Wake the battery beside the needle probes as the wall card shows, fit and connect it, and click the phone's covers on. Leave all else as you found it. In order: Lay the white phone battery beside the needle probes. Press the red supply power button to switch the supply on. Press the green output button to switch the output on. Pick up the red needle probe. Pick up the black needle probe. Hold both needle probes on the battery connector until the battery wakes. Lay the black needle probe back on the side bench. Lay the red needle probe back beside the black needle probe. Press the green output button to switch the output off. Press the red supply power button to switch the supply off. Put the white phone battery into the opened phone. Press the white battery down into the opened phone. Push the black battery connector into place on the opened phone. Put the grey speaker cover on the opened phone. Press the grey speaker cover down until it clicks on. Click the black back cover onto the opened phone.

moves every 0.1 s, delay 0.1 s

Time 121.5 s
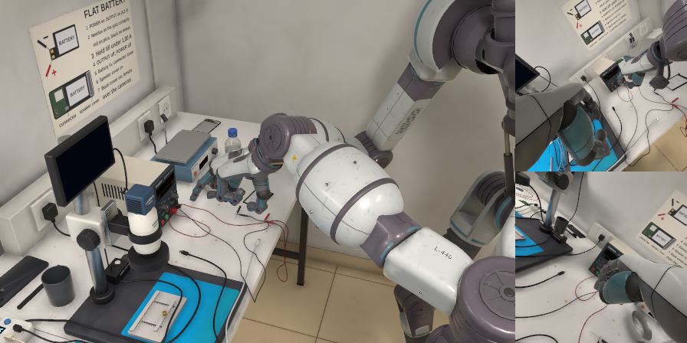C532 R472694523483599502402483511000t543585630i538636651m507547591e587695586 L488663469500600500587500451012t524464634i526419635m509445592e578629364

Rt483417514i493495502m499578553
Rt485446498m498564522
Rt491474494m499531502
Rm500511499
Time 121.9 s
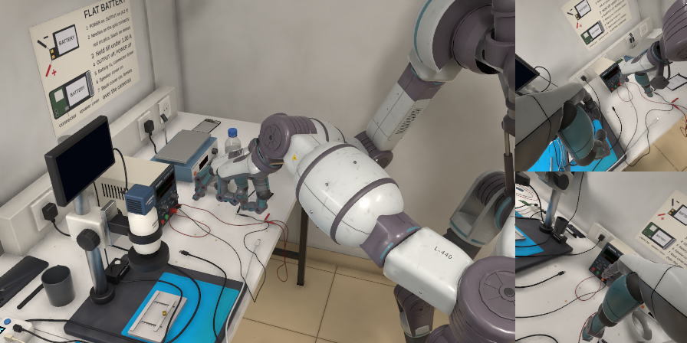C532 R472694523483599502402483511114t524493654i530631653m506624655e587695586 L488663469500600500587500451012t524464634i526419635m509445592e578629364

hold
hold
hold
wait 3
R502500503500492500500t500502501i500497501m500498500
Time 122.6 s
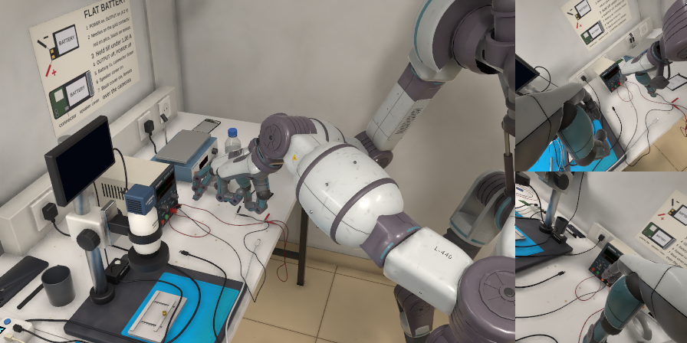C532 R472694523483599502402483511119t521486651i530630653m506630655e587695586 L488663469500600500587500451012t524464634i526419635m509445592e578629364

R505501507500484499500t500505502i500498501
R506502511500481499500i500496501m500495500e503485542
R506502511500480499500t500508502m500499500
R506501510500480499500t500518503i500491502m500496501
